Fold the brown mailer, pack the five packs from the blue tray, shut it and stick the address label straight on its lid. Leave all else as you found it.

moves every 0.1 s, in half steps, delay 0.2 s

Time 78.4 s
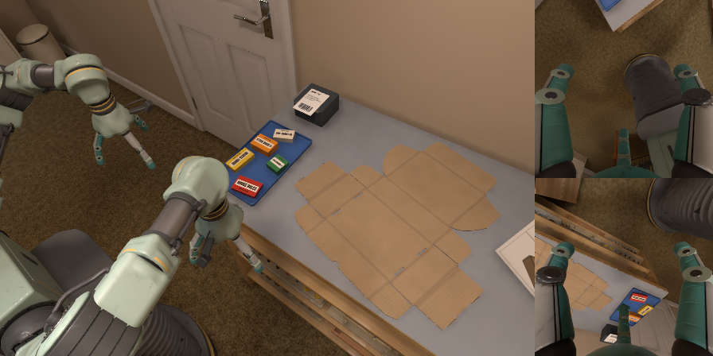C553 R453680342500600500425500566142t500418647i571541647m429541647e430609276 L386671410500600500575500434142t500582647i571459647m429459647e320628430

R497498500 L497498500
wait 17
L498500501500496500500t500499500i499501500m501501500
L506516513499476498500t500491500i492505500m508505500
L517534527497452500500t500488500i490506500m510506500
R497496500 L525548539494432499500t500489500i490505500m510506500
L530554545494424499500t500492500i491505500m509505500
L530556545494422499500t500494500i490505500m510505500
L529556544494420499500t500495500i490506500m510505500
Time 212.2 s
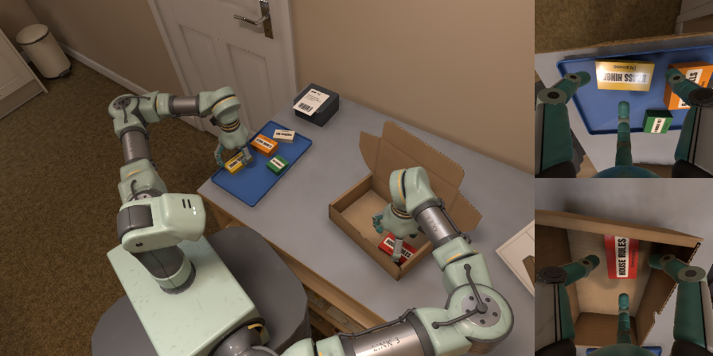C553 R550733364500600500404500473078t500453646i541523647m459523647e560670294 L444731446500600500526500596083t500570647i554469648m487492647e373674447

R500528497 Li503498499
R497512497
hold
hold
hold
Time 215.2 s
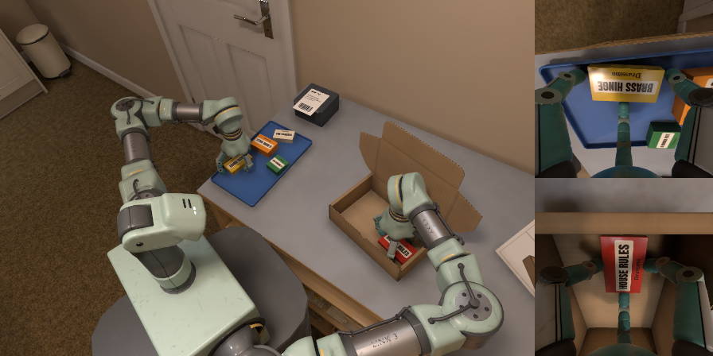C553 R550739368500600499401500487060t500461644i533519644m469519643e559674298 L444739446500600500527500596086t500570646i558467647m487492646e373676447

Lt500488502i492504501m506504497
Ri490491497m508494498
Lt500488502i492504501
Lt500487501i493504501m505503499
Lt500487500i493505500m505502498
Lt500487500
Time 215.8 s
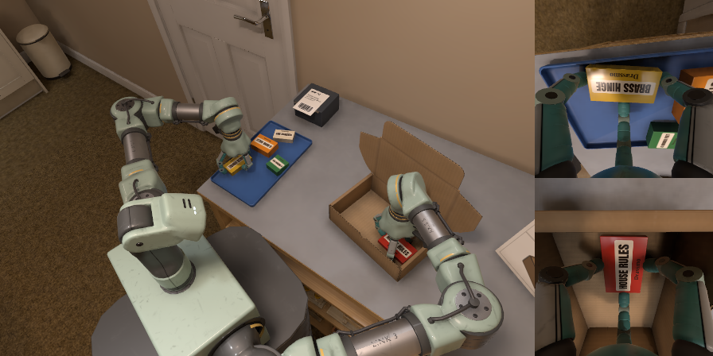C553 R550739368500600499401500488060t500461644i533519644m469518643e559674298 L444739446500600500527500596070t500559649i552469648m492495644e373676447

Lt500487500m505504497
Ri491490497 Lt500487499
hold
Li492506501
Lt500489500i491507501m504506497
hold
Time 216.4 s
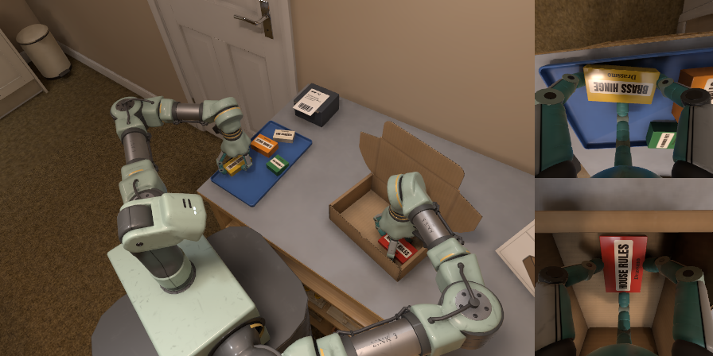C553 R550739368500600499401500488060t500460644i534518644m469518643e559674298 L444739446500600500527500596068t500554648i553468647m494494644e373676447

hold
Rt500506499i495495499m503497499
Rt500501500i499500500m501500500
Rt500498502i501501502m499501502
Rt500497502i502501502m498501503
Rt500496502i503501502m497502503
Ri503501501m497501502
Ri503502501m496502501
Rt500498500i503502500m495502500
Rt500498500i502502500m495502500
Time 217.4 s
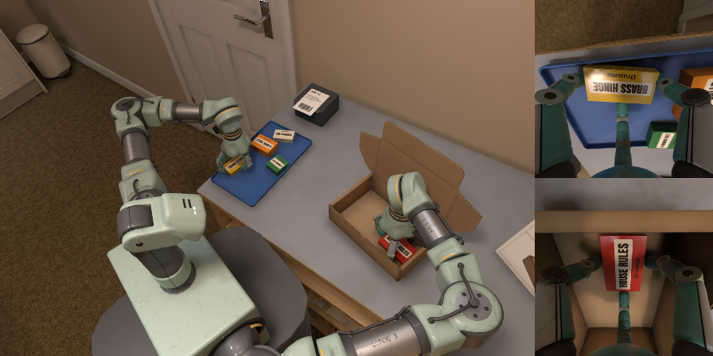C553 R550739368500600499401500488071t500455646i538521647m464521647e559674298 L444739446500600500527500596068t500554648i553468647m494494644e373676447

Ri502502500m496502500
hold
Rt500499500
L500494497
L500486497
L500476497
L502464496
